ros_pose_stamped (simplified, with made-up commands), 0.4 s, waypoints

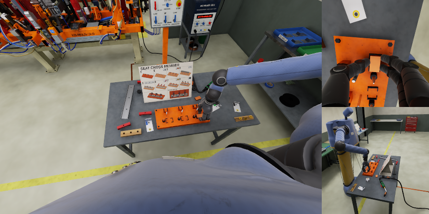R 493 -377 49, -1 -1 -100, -100 -2 1, 26, tips 0 -25 177, 15 23 178, -15 23 178. Base. Head -8 58. Camera 123 -18 839, 52 -7 -85, -14 -99 0
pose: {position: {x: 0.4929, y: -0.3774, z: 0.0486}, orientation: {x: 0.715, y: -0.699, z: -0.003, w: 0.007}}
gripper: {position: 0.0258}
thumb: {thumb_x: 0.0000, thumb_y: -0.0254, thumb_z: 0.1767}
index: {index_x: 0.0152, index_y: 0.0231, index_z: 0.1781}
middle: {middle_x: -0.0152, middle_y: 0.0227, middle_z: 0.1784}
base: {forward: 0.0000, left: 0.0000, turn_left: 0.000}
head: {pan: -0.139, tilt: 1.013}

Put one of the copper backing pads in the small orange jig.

pose: {position: {x: 0.4931, y: -0.3780, z: 0.0483}, orientation: {x: 0.715, y: -0.699, z: -0.003, w: 0.007}}
gripper: {position: 0.0362}
thumb: {thumb_x: 0.0000, thumb_y: -0.0309, thumb_z: 0.1768}
index: {index_x: 0.0152, index_y: 0.0292, index_z: 0.1782}
middle: {middle_x: -0.0152, middle_y: 0.0293, middle_z: 0.1786}
